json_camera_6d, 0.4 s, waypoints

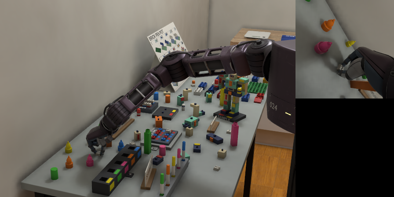R -173 186 1588, 9 80 59, -94 -13 32, 5, tips 13 26 105, 14 50 106, 6 37 60, -8 34 54, -18 33 48. Base. Camera 1519, 1 -94 -35
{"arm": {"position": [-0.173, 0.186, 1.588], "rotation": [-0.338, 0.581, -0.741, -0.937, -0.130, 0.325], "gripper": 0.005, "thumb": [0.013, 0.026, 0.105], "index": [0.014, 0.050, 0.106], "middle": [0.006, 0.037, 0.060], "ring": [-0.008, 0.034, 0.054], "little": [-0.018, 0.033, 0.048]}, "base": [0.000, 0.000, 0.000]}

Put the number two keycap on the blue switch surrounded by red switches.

{"arm": {"position": [-0.172, 0.177, 1.585], "rotation": [-0.298, 0.575, -0.762, -0.951, -0.114, 0.286], "gripper": 0.000, "thumb": [0.015, 0.042, 0.099], "index": [0.016, 0.035, 0.100], "middle": [0.006, 0.037, 0.057], "ring": [-0.008, 0.034, 0.051], "little": [-0.017, 0.033, 0.046]}, "base": [0.000, 0.000, 0.000]}
